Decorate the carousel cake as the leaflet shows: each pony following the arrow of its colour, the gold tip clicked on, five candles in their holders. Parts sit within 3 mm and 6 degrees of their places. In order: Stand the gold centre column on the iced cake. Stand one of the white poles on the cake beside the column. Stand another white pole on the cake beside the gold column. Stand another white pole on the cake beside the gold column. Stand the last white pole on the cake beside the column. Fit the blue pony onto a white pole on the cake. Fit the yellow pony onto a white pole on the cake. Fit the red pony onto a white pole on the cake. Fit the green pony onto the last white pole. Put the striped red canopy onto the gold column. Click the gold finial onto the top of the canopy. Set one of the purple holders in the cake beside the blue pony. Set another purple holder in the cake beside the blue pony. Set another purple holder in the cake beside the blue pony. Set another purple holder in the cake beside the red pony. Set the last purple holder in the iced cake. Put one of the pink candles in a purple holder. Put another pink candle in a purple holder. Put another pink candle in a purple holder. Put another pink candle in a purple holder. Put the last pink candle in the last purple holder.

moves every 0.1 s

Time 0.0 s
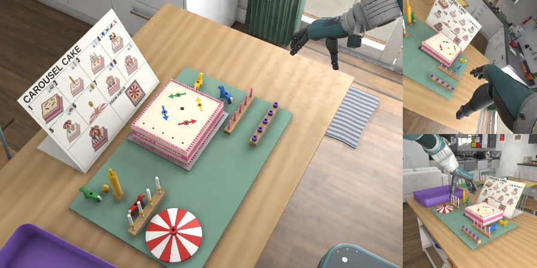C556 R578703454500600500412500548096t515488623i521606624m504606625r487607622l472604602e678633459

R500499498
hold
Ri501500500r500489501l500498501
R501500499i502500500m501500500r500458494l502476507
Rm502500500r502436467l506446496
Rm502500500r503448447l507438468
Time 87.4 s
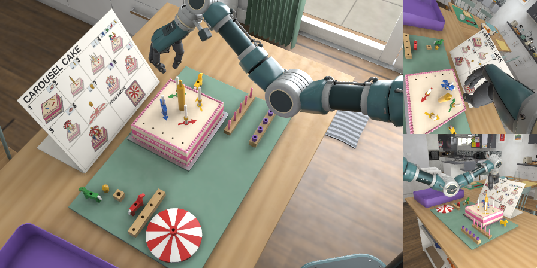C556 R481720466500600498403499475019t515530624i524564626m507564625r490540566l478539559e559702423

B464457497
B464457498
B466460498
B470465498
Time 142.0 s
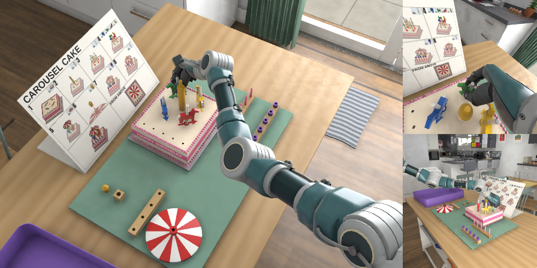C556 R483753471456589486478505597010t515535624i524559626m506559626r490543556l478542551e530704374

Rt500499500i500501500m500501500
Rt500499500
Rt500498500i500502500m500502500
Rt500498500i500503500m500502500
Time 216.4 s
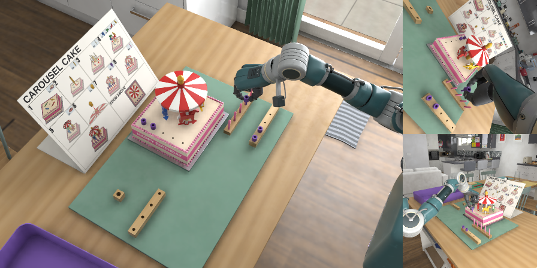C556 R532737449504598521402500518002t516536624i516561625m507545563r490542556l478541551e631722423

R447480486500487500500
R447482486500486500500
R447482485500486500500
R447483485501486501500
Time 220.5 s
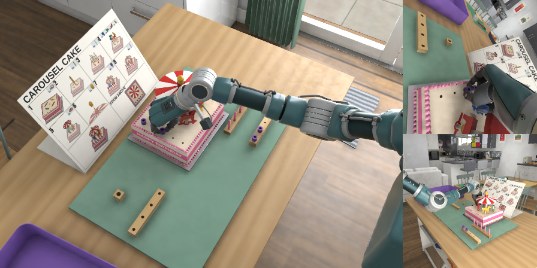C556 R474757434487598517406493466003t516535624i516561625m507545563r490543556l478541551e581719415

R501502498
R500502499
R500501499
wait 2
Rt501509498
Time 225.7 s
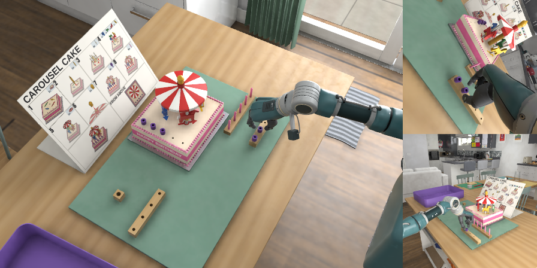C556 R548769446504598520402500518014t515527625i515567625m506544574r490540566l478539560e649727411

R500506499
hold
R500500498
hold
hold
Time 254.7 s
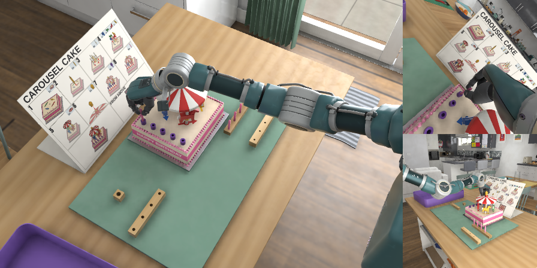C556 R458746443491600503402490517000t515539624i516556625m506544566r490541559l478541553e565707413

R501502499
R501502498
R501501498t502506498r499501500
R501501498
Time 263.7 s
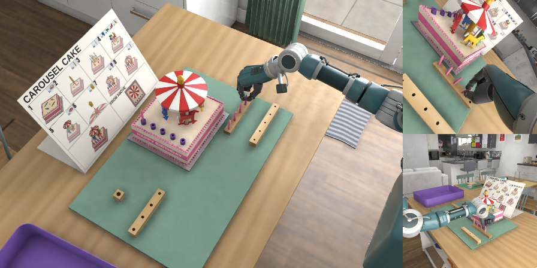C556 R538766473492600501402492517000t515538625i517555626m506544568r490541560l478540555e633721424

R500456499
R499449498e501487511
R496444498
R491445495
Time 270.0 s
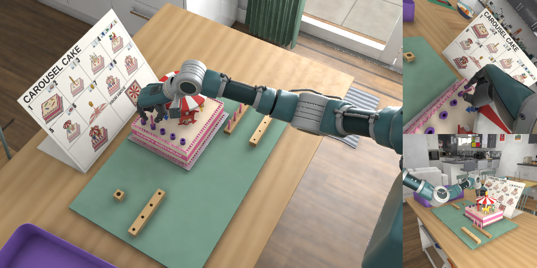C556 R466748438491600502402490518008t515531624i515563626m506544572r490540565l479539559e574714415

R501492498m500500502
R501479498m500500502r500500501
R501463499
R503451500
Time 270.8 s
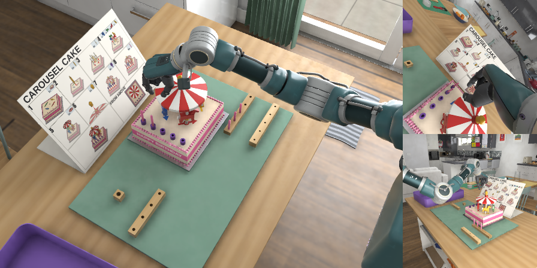C556 R475721442491599505402490518008t515531624i515563626m506544574r490540566l479539559e576708422

R546495516503500498500
R551506517504500498500
R552513517504500498500
R552516518504500498500
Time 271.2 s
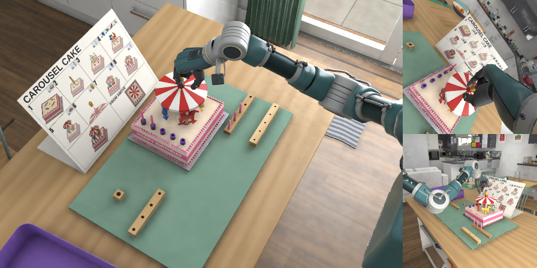C556 R495724450493599511402491518008t515531624i515563626m506544574r490540566l479539559e594712428

R551517518504500498500
R551518517504500498500
R550519517504500499500
R548522517504500499500
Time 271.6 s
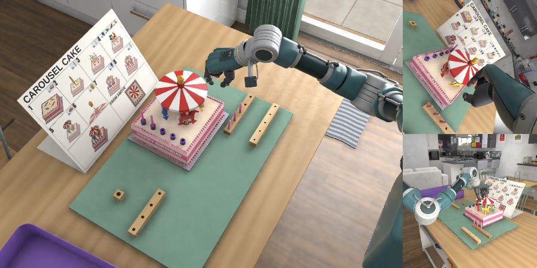C556 R516732458494598517402491518008t515531624i515563626m506544574r490540566l479539559e616715431

R545529515504500498500
R540537513504500498500
R531541510
R521542506502500499500
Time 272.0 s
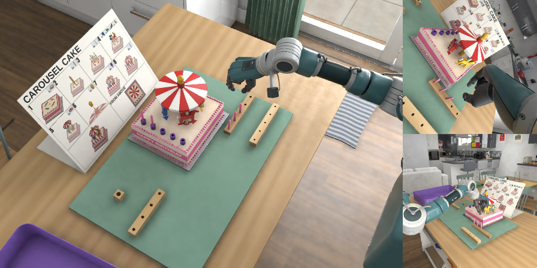C556 R531747464496598521402492517008t515531624i515563626m506544574r490540566l479539559e634715429

R512537502
R505530500
R502518499
R501508499
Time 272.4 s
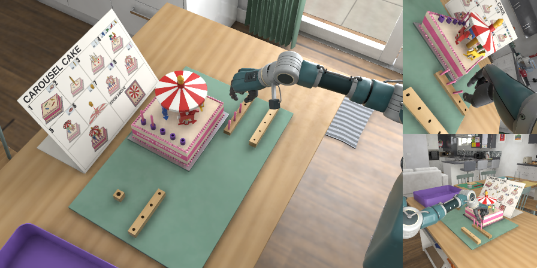C556 R533758465497598522402493517008t515531624i515563626m506544574r490540566l479539559e637718426

hold
hold
R500499498
hold
hold
R500499498
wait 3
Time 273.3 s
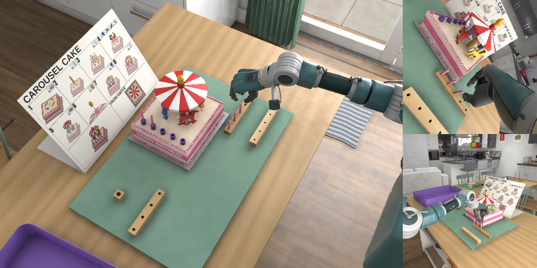C556 R533758465497597522402493517008t515531624i515563626m506544574r490540566l479539559e637718426

R500509498
R500519498
R501522498
R501517499
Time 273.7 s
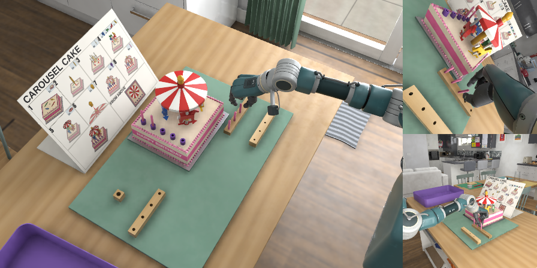C556 R533765465497598522402493517008t515531624i515563626m506544574r490540566l479539559e636720424

R501510499
hold
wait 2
Rt500505500i501493500
hold
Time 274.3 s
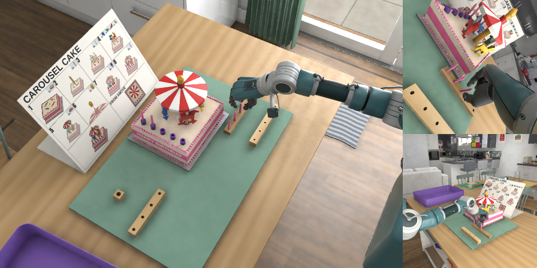C556 R533767465497597522402493517007t515531624i515562626m506544574r490540566l479539559e636721423

Rt500505500i501492499
Rt500505500i501492499
Rt500505500
Rt500501499i500498499
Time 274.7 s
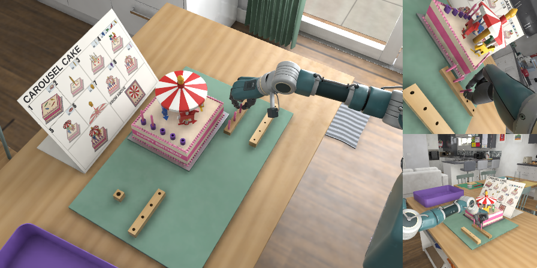C556 R533767465496597522402493517000t515536625i516554626m506544574r490540566l479539559e636721424

Rt500505498i500496498m500500499r500501499l500500499
Ri501496498m500500497r500500497l500500497
Rt500507498i501494498
Rm500500497r500500497
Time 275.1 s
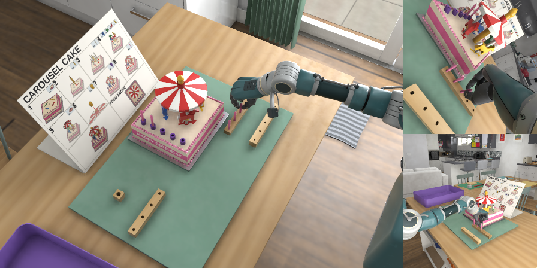C556 R533767465497597522402493517000t515537624i516554625m506544572r490540563l478539557e636721424

Rm500500497r500500497l501501498
Rm500500497l501501498
Rm500500497r500501498
R500492498t501506498l500500499
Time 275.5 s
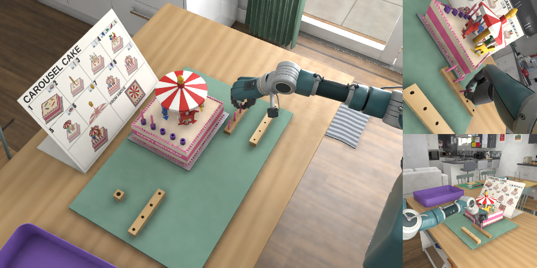C556 R533767465497598522402493517000t515537624i516554625m506544568r490541560l479540555e636721424

R500478498
R499461499
R499450499
R495444497
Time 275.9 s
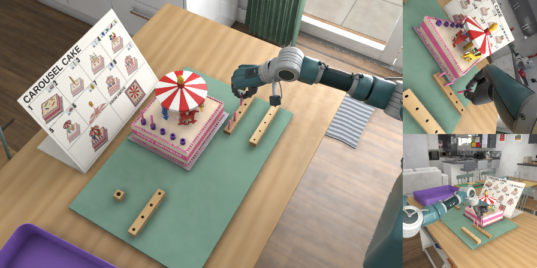C556 R533751465496597522402492517000t515537624i516554625m506544567r490541560l479540554e637717427

R488443493500499500500
R479447488
R470453484500498500500
R462462479500497500500
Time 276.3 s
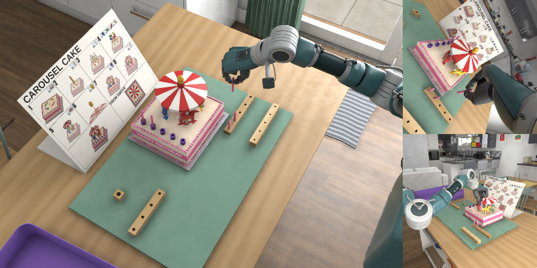C556 R523730460496597522401492515000t515537624i516554625m506544567r490541560l479540554e628712432

R456471476500496500500
R452480474500496500500
R450484473500495500500
R449487473500495500500
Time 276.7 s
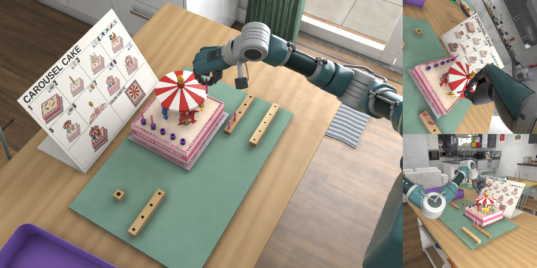C556 R503722449495598522401493509000t515537624i516554625m506544567r490541560l479540554e606712432

R449488473500496500500
R450494473501496501500
R452502473501496501500
R459514476501496500500
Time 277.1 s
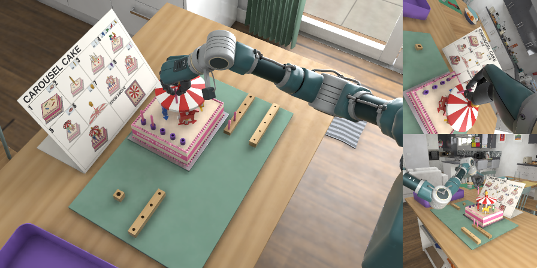C556 R482721439494597522400493503000t515537624i516554625m506544567r490541560l479540554e586710427

R466527481500497500500t502506499m500500499r499501499l500501499
R477538486500498501500
R488544491
R496540496501499501500
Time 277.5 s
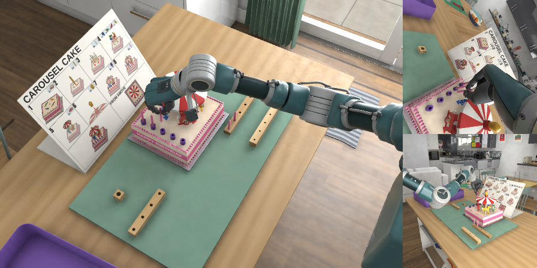C556 R474736434493597521400493500000t516537625i516554625m506544566r490542559l478541554e580713420

R500532498
R500519498
R501508498
hold
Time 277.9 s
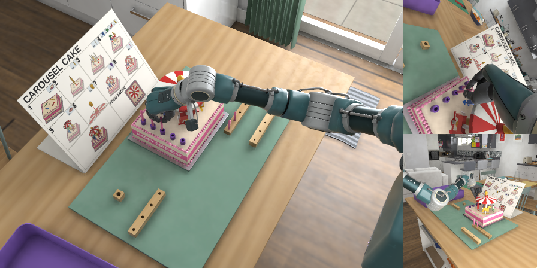C556 R473743434493597522400493500000t516537625i516554625m506544566r490542559l478541554e581716418

R501500499
hold
R500500498500500499500
R500500497500500498500
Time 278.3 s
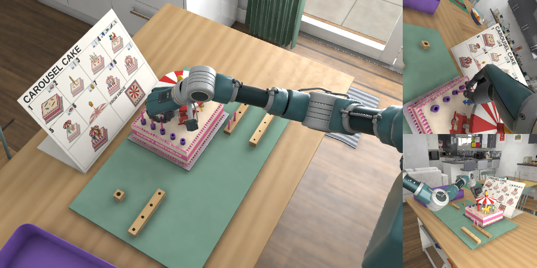C556 R473744434494597522400493500000t516537625i516554625m506544566r490542559l478541554e581716418

R499500497t500506498i501493498
R500501498
R500502499
R501502499
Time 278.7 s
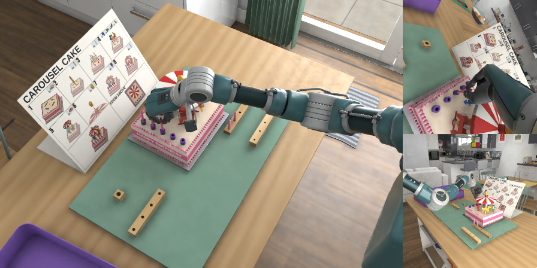C556 R473745434494597522400494500000t516537624i516554626m506544566r490542559l478541554e581716418

R501501499
R501501498
R500501499
R500501499
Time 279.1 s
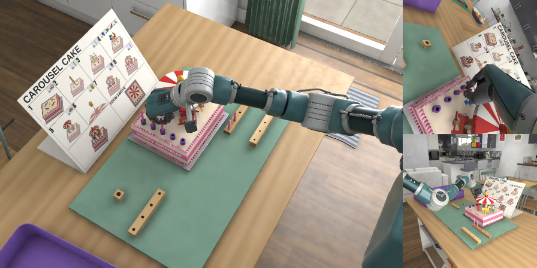C556 R473745434494597522400494500000t516537624i516554626m506544566r490542559l478541554e581716418

R500502499
R501502498
R501502498
R501502499
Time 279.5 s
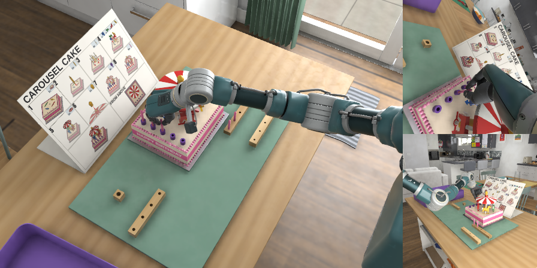C556 R473746434494597522400494500000t516537624i516554626m506544566r490542559l478541554e581716418

R501503499
hold
R500502498
R500502498
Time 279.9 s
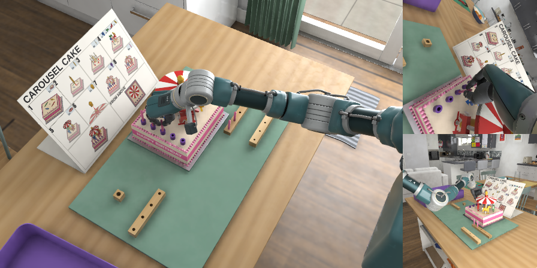C556 R473748434495597522400494500000t516537624i516554626m506544566r490542559l478541554e581717417

hold
R501500499
hold
hold
hold
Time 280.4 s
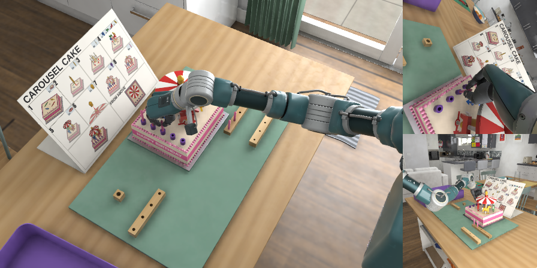C556 R473748434494597522400494500000t516537624i516554626m506544566r490542559l478541554e581717417

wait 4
Rt500503499i501497499
Rt500501500i500499500
Rt500499500i500501500
R501500499t500498500i499502500
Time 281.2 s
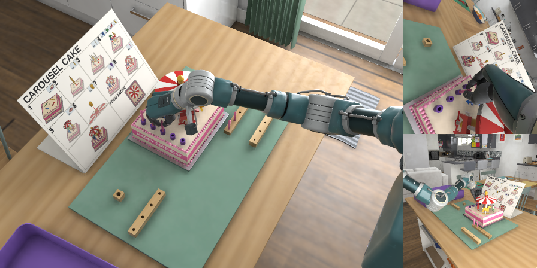C556 R473748434494597522400494500000t516536625i516555626m506544566r490542559l478541554e581717417

Rt500498500i500502500
Rt500497500i499503500
Rt500495500i499508500m500500502r500500502l500500502
Rm500500505r500499505
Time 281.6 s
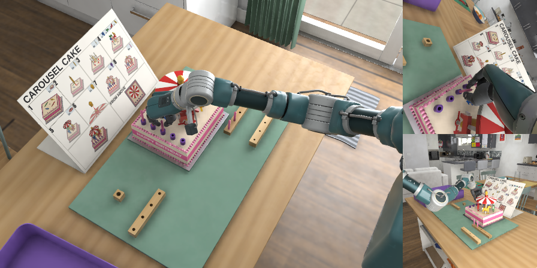C556 R473748434494597522400494500003t515533625i516558626m506544567r490542559l478541554e581717417

Rm500500505l501498503
Ri500502500m500500505r500498503l501498503
Rr500500502l501499503
Rr500500502
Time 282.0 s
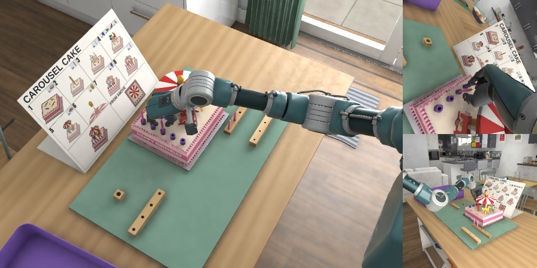C556 R473748434494597522400494500008t515530625i515564626m507544573r490540564l479539558e581717417

R501492499m500500501l500500502
R502480499
R507468501
R517464505
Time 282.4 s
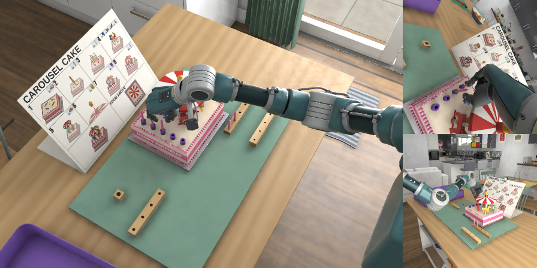C556 R475741434494597522400494500009t515530625i515564626m507544574r490540566l478539560e582715419

R529467511
R540476515499500500500
R547486518
R550495519
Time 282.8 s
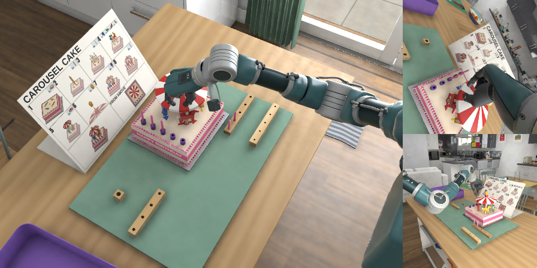C556 R490731440494597521400494500009t515530625i515564626m507544574r490540566l478539560e594714426

R552501519500500501500
R552504519
R551508519
R549514519
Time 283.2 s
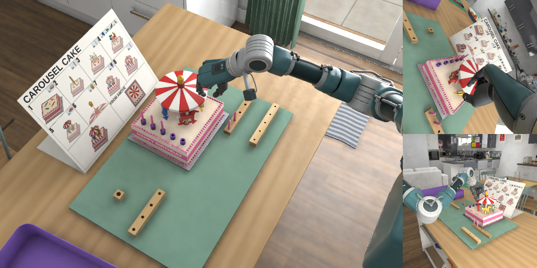C556 R511733449492597522400492500009t515530625i515564626m507544574r490540566l478539560e615714431

R544524517
R537534514499500500500
R528541509
R518542505
